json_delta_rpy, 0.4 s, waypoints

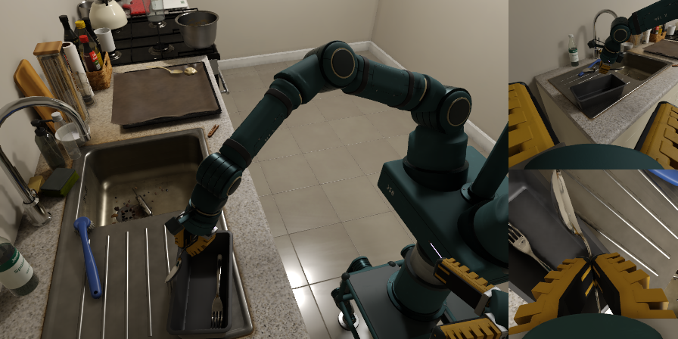R 754 -15 133, 43 4 -90, 66 -69 28, 0. L 434 298 317, 77 -64 -7, -64 -74 -21, 87. Camera 720 466 772, -17 -71 -68, -97 25 -2

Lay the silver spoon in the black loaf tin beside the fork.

{"right": {"position": {"x": -1.6, "y": 44.4, "z": -5.5}, "rotation": {"roll": -3.0, "pitch": 0.5, "yaw": 12.8}}, "left": {"position": {"x": -0.2, "y": 0.1, "z": 0.1}}}
